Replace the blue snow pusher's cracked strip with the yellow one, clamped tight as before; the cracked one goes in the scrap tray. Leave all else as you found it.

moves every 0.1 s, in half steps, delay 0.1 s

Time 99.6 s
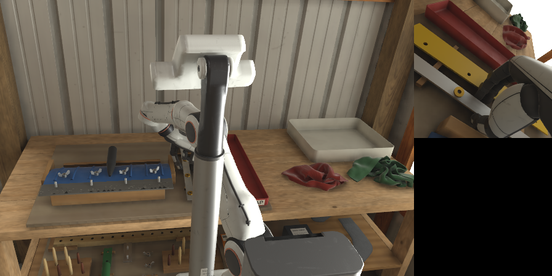C528 R486704573502600499598498517031t522544676i533594678m510598678r486561580l468560572e502612477

R501444498t499497501m500500501
R502420499t500497500m500496500r500499502l501500502
R498420493500498500500t500495500i500502500m500498499l502496504
R476430475501484502500t500490500i500508500m499505499r500497508l501498504
R452448456503470505500t500487500i500512500m499511500r500498506l501498507
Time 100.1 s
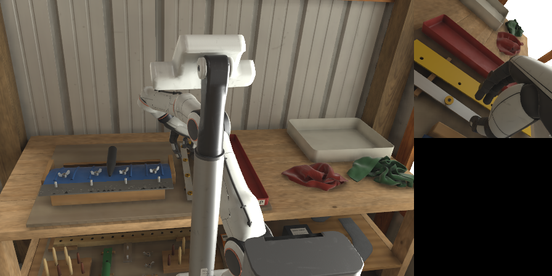C528 R485688573502600500598498519036t522538677i533595678m510597678r486560582l469557575e504608474

R444462448503464505500m500508500l501499506
R445476450501466504500m500504500r500500503l500500504
R448488453499466502500r500500503l500500503
R450494456499464502500r500500503
R448496455498462501500r500500503l501500502
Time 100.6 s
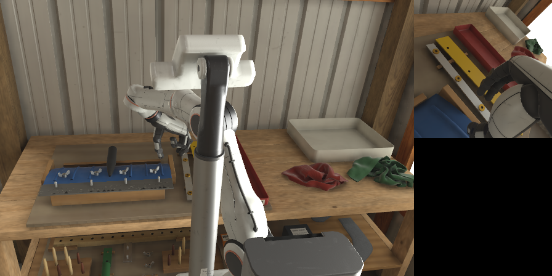C528 R470681560499600501586500551058t521527677i533606678m509606678r486558590l469556583e506597458

R448496453499462502500r500500503l501499502
R448496453499464502500
R448496453499464502500r500499502
R448496455499462502500
R446496454499462502500
